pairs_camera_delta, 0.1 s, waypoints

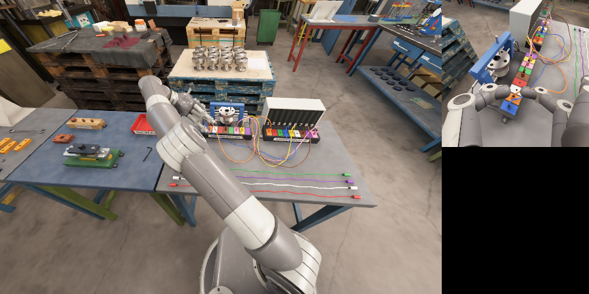R -76 -180 802, 75 21 62, 30 74 -61, 16, tips 0 -21 158, 30 125 157, 0 19 160, -30 125 157. Base. Camera 677, 0 -63 -77

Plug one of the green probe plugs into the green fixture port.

position x=-4 y=-21 z=-43 rotation rx=-1.2 ry=-3.5 rz=+5.1 grip=+1 thumb thumb_x=+0 thumb_y=-1 thumb_z=+0 index index_x=+0 index_y=+0 index_z=+0 middle middle_x=+0 middle_y=+0 middle_z=+0 ring ring_x=+0 ring_y=+0 ring_z=+0 | base forward=+0 left=+0 turn_left=+0.0
